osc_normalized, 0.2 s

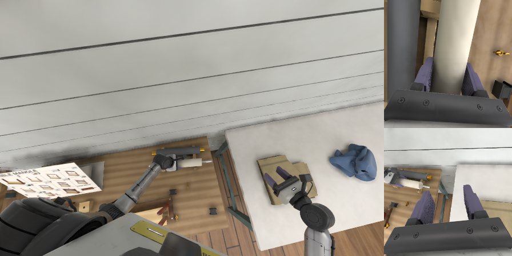R 357 -293 392, 60 60 -53, 71 -71 0, 54. L 283 138 79, 18 -41 -89, -91 -41 0, 50. Base. Camera 212 19 1002, 34 13 -93, 35 -94 0

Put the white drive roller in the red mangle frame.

[0.000, 0.000, 0.000, 0.000, 0.000, 0.000, -0.14, 0.000, 0.002, 0.046, 0.000, 0.000, 0.000, 0.16, 0.000, 0.000, 0.000]
